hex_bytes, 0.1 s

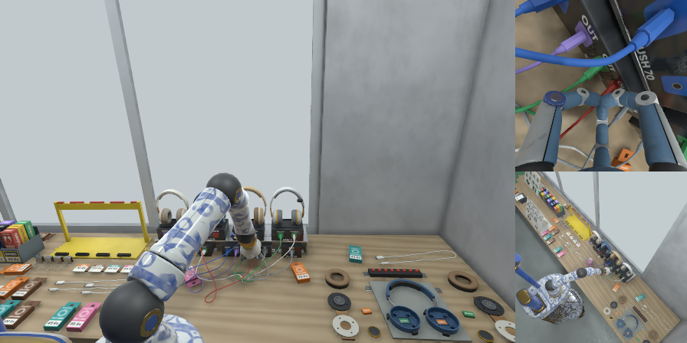R -51 750 1011, 7 81 58, 90 -30 31, 0, tips 0 -8 133, 5 3 130, -7 6 134. Base. Camera 784, -1 33 94, 100 4 0

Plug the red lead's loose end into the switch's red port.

7F37F87D6800800800F2B8007D78228278138257DB81582B800800800
